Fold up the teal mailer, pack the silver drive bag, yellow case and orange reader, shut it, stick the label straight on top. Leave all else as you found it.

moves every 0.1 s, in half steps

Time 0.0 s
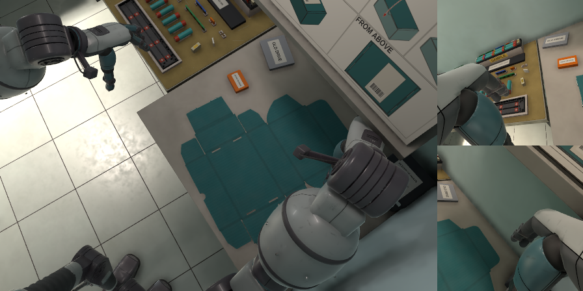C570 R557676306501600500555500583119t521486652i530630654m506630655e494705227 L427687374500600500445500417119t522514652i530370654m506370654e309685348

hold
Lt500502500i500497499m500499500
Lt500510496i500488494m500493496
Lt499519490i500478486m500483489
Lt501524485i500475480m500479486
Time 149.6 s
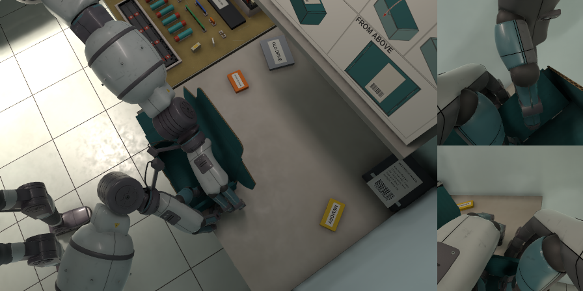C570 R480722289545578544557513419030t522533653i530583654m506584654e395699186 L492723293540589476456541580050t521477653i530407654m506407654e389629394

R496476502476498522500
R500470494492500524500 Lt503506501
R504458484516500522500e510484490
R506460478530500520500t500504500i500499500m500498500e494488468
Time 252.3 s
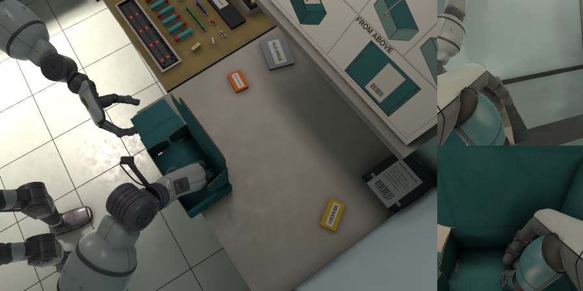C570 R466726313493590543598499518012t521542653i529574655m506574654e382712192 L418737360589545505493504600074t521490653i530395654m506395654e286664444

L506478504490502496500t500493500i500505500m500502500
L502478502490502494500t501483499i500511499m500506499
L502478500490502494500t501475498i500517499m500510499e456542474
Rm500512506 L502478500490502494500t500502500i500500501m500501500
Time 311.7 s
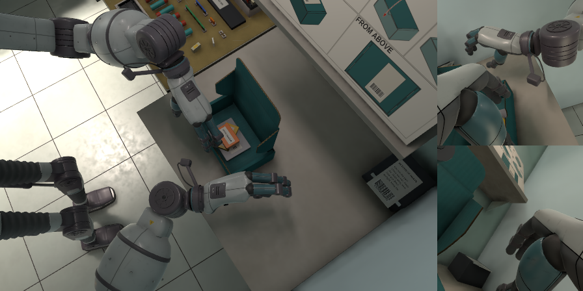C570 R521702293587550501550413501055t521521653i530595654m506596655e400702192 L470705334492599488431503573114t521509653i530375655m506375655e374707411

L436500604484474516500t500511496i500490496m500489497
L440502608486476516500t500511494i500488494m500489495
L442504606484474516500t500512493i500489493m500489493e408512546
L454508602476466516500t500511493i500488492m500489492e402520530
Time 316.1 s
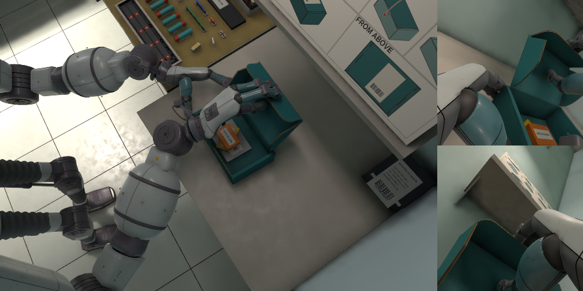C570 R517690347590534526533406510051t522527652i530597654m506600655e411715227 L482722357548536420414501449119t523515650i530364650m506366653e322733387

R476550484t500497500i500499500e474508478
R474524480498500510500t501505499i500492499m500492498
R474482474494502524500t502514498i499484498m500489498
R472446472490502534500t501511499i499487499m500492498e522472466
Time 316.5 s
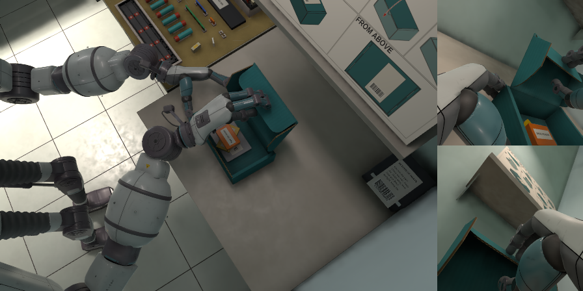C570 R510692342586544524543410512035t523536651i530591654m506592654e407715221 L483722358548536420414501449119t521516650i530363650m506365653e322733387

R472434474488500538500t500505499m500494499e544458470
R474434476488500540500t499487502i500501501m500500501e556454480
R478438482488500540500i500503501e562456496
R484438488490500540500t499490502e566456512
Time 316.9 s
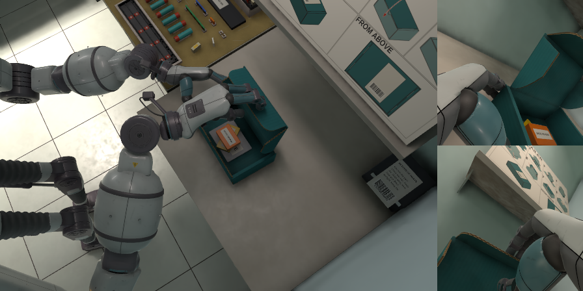C570 R504679337570569520566427519042t522528653i529590654m506590654e418706217 L483722358548536420414501449119t521515650i530363650m506365653e322733388

R490440490490500538500 Li500531507
R498442496488500538500
R508446502488500538500
R518452510488500540500
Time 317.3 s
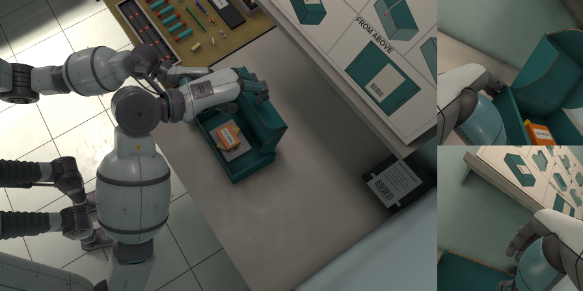C570 R504668336548587513583450524044t521526653i529590655m506590654e433697225 L483722358548536420414501449119t521515650i530363650m506365653e322733388

R530462514490500540500e570448564
R540478520490500538500
R548496524490500538500
R540504524492500528500
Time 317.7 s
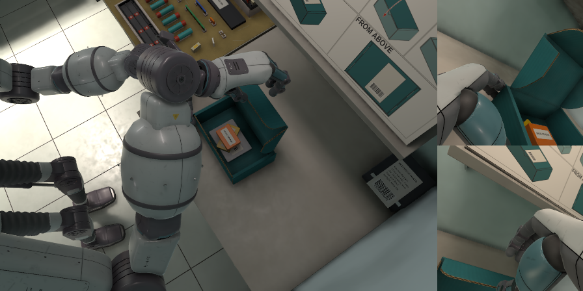C570 R511665341521598506594478527044t521526653i529590655m506590654e446687239 L483722358548536420414501449119t521516650i530363650m506365653e322733387

R520502512496500512500 Lt497475502i501530507m499517501
L500500500
hold
hold
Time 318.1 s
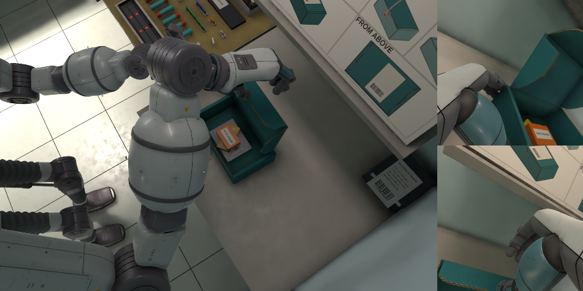C570 R512665341519598505594481527044t521526653i529590655m506590654e448685243 L483722358548536420414501449119t521515650i531363650m506365652e322733388

R500502502500500500500
R504504502500498502500
R518518508496492512500
R530534512492486522500
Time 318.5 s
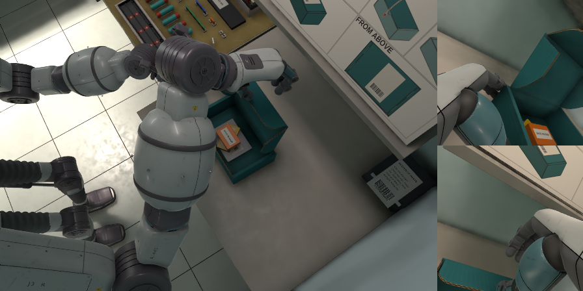C570 R514668342512599504594487531044t521526653i529590655m506590654e448684244 L483722358548536420414501449119t521515650i531363650m506365652e322733388

R510538502492488522500
R480534486494496518500
R462532476496500514500
R460534474496500512500
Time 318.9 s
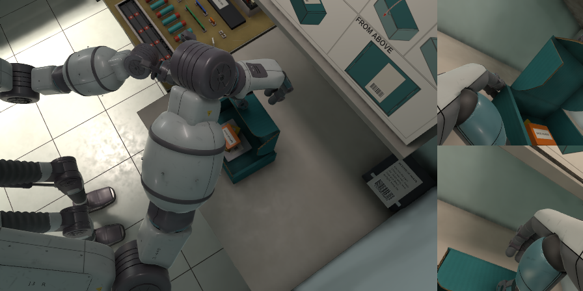C570 R510676339499600499594501535044t522526653i529590655m506590654e448685244 L483722358548536420414501449119t521515650i531363650m506365652e322733388

R464542478496500510500
R468548480498500506500t500499500
R468550482
R466548480502500496500e468528456 Lt497477502m499518502
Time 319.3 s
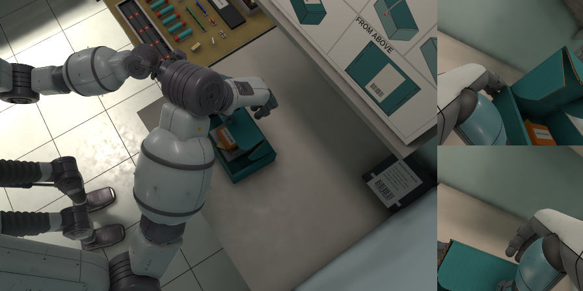C570 R503685336495600498594505535044t521526653i529590655m506590654e442691238 L483722358548536420414501449119t521515650i531363650m506365652e322733387

R464548478504500486500e456532442
R462550478508500478500
R462550478512500472500
R464554480512500468500t500500501m499499500
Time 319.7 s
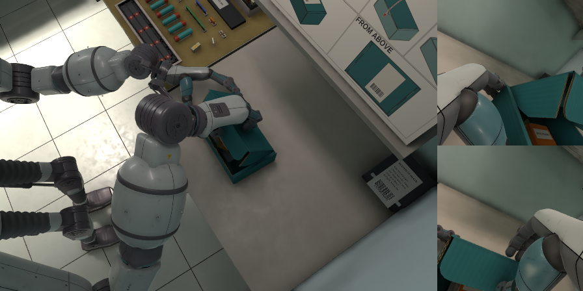C570 R495696331513599505593486534046t521524653i529590655m506592654e431699225 L483722358548536420414501449119t521515650i531363650m506365652e322733387

R468554484512500468500 Li500532507
R474552486512500470500t500502500
R478548488510500476500t500504500
R482542492506500484500t500505499
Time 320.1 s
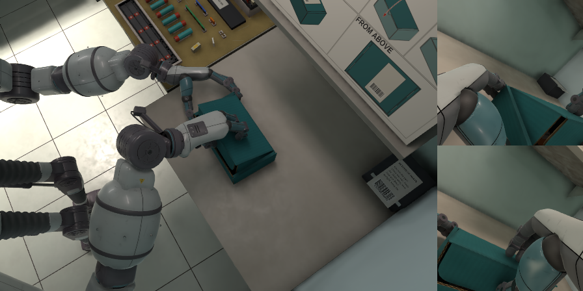C570 R490705328533594512588465533049t521522654i529590655m505592655e415706212 L483722358548536420414501449119t521515650i531363650m506365652e322733387

R492528496t501506499m500497500
R498514500502500498500
Rt501506499m501496500
Rm501495499
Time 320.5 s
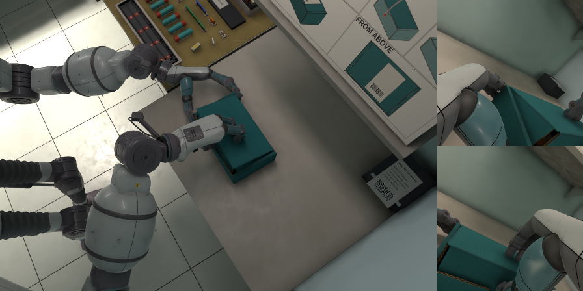C570 R489707328536592513587462533048t521523653i529590655m505592655e410707209 L483722358548536420414501449119t521515650i531363650m506365652e322733387

R500502502t501507499
R484502506498500506500e508498504
R468502510498500508500t501507499m501494499 Lt498478502
R468514504498500506500
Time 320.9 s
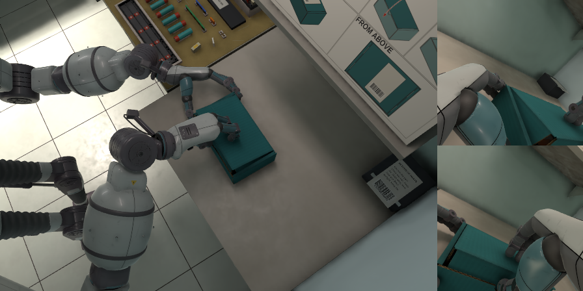C570 R486707329533593512587464533041t521529653i529590655m506591655e411707210 L483722358548536420414501449119t521515650i531363650m506365652e322733387

R478530496t500499500m500495499
R488536492t500496501
R494532494
R496522496
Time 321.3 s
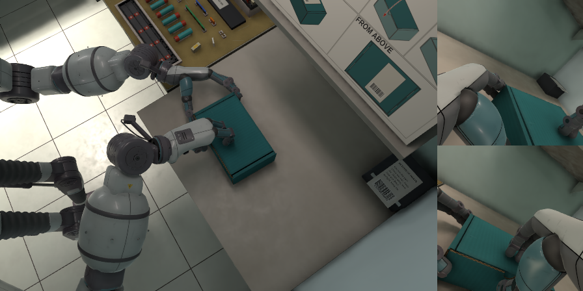C570 R482713328533594512588465533043t521527653i529590655m506590654e407709208 L483722358548536420414501449119t521515650i531363650m506365652e322733388

hold
R500508500500500502500
hold
R502506500
hold
Lt497479502i500532507m499519502
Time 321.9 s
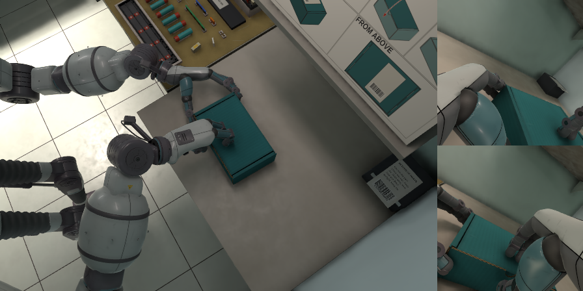C570 R482714328533594512588465533044t521526653i529590655m506590654e406709208 L483722358548536420414501449119t522516650i531364650m506365652e322733388

R500500500500500500500 L500500500500500500500
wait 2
Rm500499500
hold
R502504500m499500500 Li500533508
R502506500500500502500
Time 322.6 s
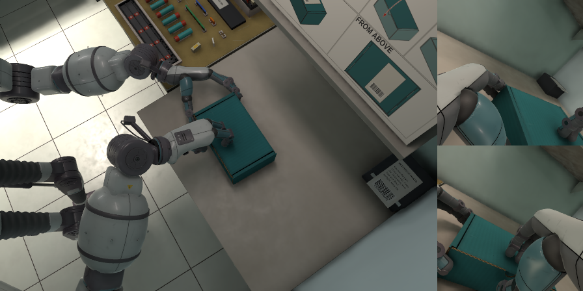C570 R482713328533594512587465533042t521526653i529590655m506587654e406709208 L483722358548535420414501449119t522516650i531363650m506365652e322733388

R502506498500500504500m500501501
R502506498m500502501
hold
Rm500503501
hold
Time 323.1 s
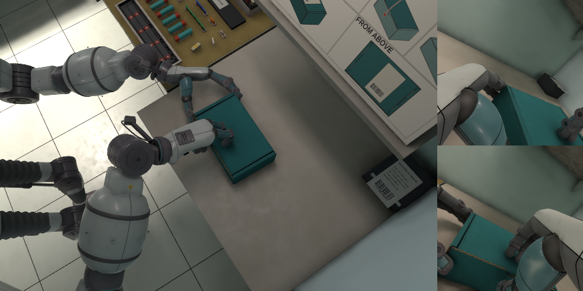C570 R482714328532594512588466533043t521526653i529590655m506588654e406709208 L483722358548535420414501449119t521516650i531363650m506365652e322733387

R512484496502496494500t500504500i500497500m500498501
R530444492508484482500t500506500i500493500m500494501
R556430490514486472500i500490500m500490500 Lt498491502i500517505m499509502
R584452494516498464500t500505500i500495500m500495500e494496488 Lt500499500i500500501m500499500
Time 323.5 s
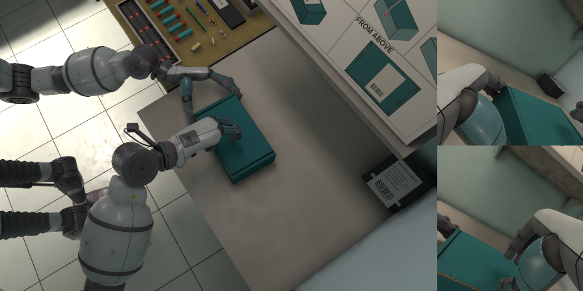C570 R492703326545587521579451537030t522532653i529582655m506582655e408705202 L483722357548535420414501449119t521517650i531363650m506366653e322733387

R604476500516508460500t500505500i500495500m500496500e484522518 Lt500500499i500499500
R612484504516512460500e482534540 Lt500499500m500499499
R614486498516512464500t500505499i500496499m500497499e484536548 Lt500500499i500499499m500499499
R612488484514510466500t500501500i500499500m500499500e484536548 Li500496498
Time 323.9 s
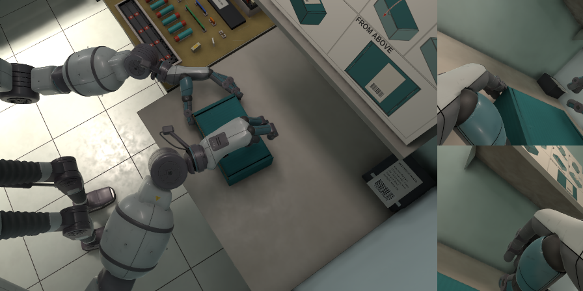C570 R517698326568569525565428524021t522537653i529578654m506579654e405710209 L483722358548536420414501449119t521520648i531361650m506364652e322733387

R606494462510508474500t500501500e494518526 Lt500503498i500492495m500495497
R596502438e512488490 Lt500508495i500491492m500493494
R590502420502502498500e524464462 L498498506t506514491i499490489m500490492
R586504410500502502500 L490496516t502510494i499495493m500492494
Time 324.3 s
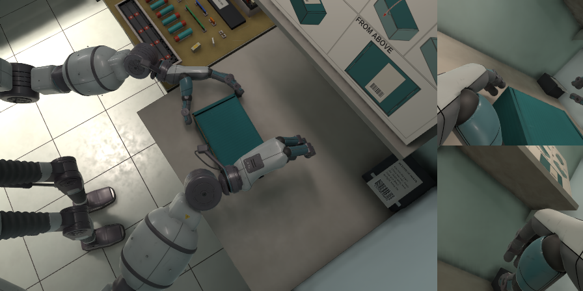C570 R538698312573564525560423520022t522537653i529579655m506579655e408708208 L482722358548536420414501449119t525528643i530352641m506355645e322733388

R582504410500500504500 L486492524t498506496i500498497m500495496
R580504410498500504500 L484490528t496504498i500501501
R582504410e530448458 L484490528
R582506410500500504500e532448464 L484490526i500501501
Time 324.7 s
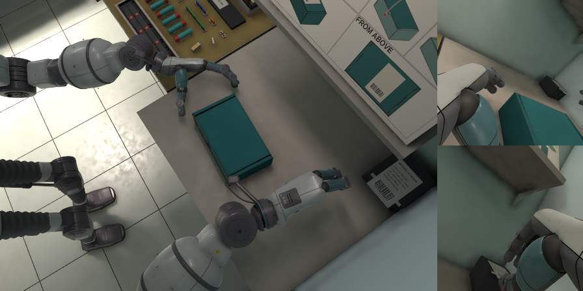C570 R553699295572565524562424521022t522537653i529579655m506579655e414698198 L479720364548536420414501449119t522530642i530351641m506352642e319732392

R578510422500500504500e530456478 L488494520
R568514442
R560526470498502502500
R552538498
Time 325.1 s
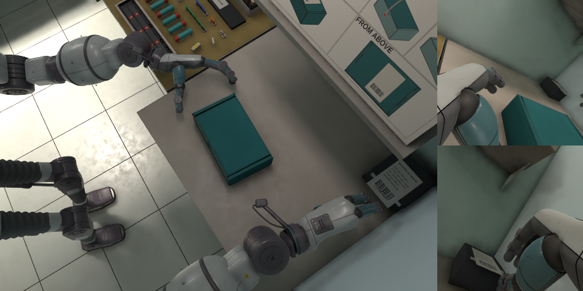C570 R570704282570567524564426521022t522537653i529579655m506579655e420691197 L478719366548536420414501449119t522531641i530352641m506352642e318731395

R546544516
R540546524
R530534520
R512516510
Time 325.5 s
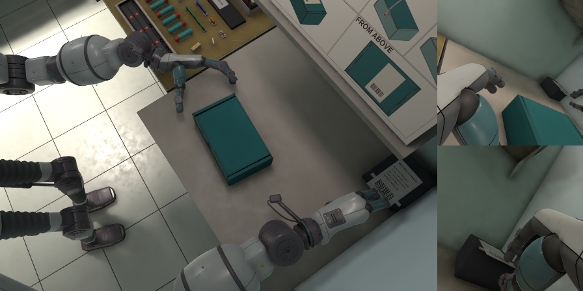C570 R578712286570567524564426522022t522537653i529579655m506579655e425695208 L478719366548536420414501449119t522531641i530352641m506352642e318731395

hold
hold
R500500500 L500500500
R504502502t500502500i500498500m500498500 Lt500498501i500502501m500501501
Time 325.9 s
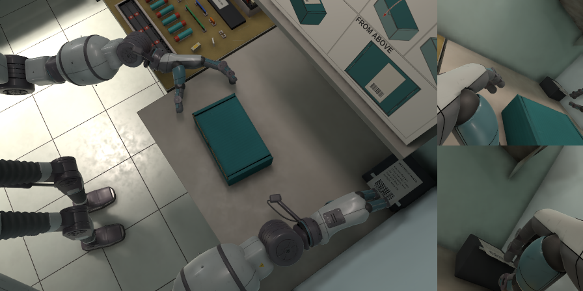C570 R578712286570567524564426521022t522537653i529579655m506579655e425696209 L478719366548536420414501449119t522531641i530352641m506352642e318731395

R516502510i500499500m500499500 L500494502t500495504i500505504m500504504
R526502520t500507498i500495499m500497499 L500488500t500491505i500508506m500508506
R532500526t500502500i500497500m500498500 L500486500t500489506i500510507m500510507
R532502522t500504499i500497499m500498499 L500488500t500493504i500511507m500511507
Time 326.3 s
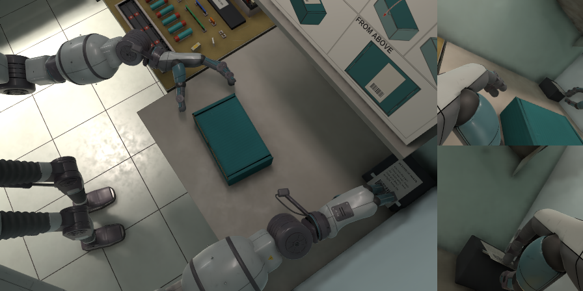C570 R583713290570567524564426521014t522542652i529575654m506576654e429695214 L478717366548536420414501449119t522523646i530359647m506359648e318731395

R520500514t499498501i501500500m500499500 L500486500t500496503i500512507m500511506
R508498504t500501500i500497500m500496500 L500486500t500497502i500512505m500512504
R502496500t500502501m500501501 L500486500t500496503i500512503m500512502
Rt500504500i500496500 L500486500t500493503i500510501m500510501
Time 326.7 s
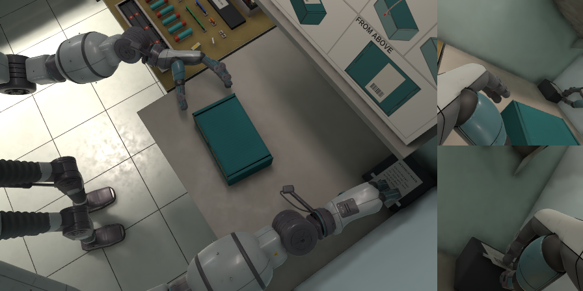C570 R586712292570567524564426521011t522543653i530572654m506575655e431694217 L478714366548536420414501449119t522517651i530377655m506376654e319731395

R502500502t500504500i500496500 L500486500t500491503i500508500m500510500
R504498502t500505500i500496500 L502486500t500490502i500509500m500510500
Rt500505500i500501500 Lt500491501i500510500m500511500
Rt500504498i500499499m500498499 Lt500491500i500510500m500511500
